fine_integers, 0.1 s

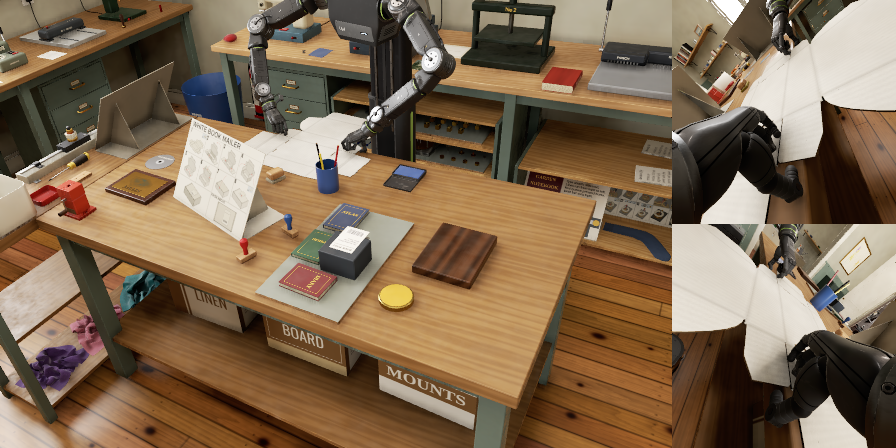R 420 -176 -3, 4 14 -99, 28 95 14, 28, tips 13 11 90, 13 67 91, 5 37 63, -8 34 56, -18 33 50. L 364 181 1, 7 -10 -99, -55 83 -13, 28, tips 13 -12 90, 13 -67 91, 5 -37 63, -8 -33 56, -18 -33 50. Base. Camera 1895 1611 1155, -57 -58 -58, -68 73 -7
42037,-17649,-306,4416,30840,2227,2846,1275,1099,9043,1307,6719,9071,495,3690,6279,-844,3413,5587,-1808,3319,5040,36402,18085,61,-8957,29645,-1869,2770,1284,-1168,9036,1300,-6729,9126,485,-3667,6280,-822,-3339,5565,-1765,-3294,5006,0,0,0

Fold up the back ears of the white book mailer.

42072,-17346,-360,4434,30847,2178,2842,1271,1070,9006,1208,6822,9267,494,3688,6267,-845,3413,5595,-1789,3321,5047,36558,17751,-391,-8958,29635,-2046,3029,1378,-869,9127,1289,-6742,9128,487,-3669,6290,-827,-3330,5561,-1744,-3294,5004,5,0,0
